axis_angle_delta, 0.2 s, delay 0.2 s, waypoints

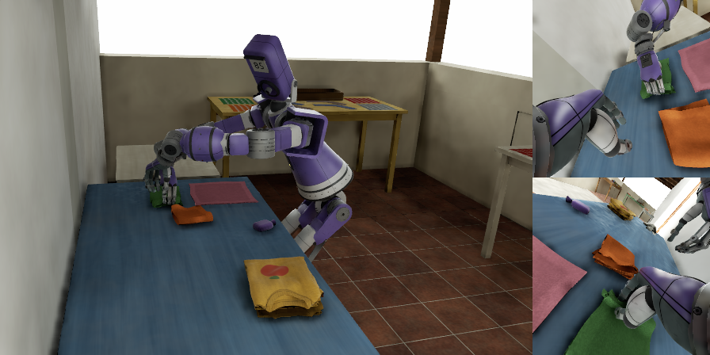R 547 23 818, 1 1 -100, 0 100 1, 5, tips 15 42 121, 20 64 125, 4 62 124, -13 60 122. L 601 224 943, 0 1 -100, -53 85 1, 30, tips 15 -24 124, 21 -69 126, 4 -70 126, -12 -70 122. Base. Camera 697 1872 1560, -27 -91 -32, -96 27 5

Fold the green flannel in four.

right position: 0.0 -0.5 -0.6; rotation: 0.10 0.95 -0.29 0.5; gripper: 0.0; thumb: 0.3 2.3 -1.2; index: 0.0 -2.1 -0.7; middle: 0.0 -0.8 -0.3; ring: 0.0 -0.2 0.0
left position: 0.1 0.1 0.0; rotation: -0.34 -0.73 0.59 0.8; thumb: 0.0 0.0 0.0; index: 0.0 0.0 0.0; middle: 0.0 0.0 0.0; ring: 0.0 0.0 0.0
base: 0.0 0.0 0.0
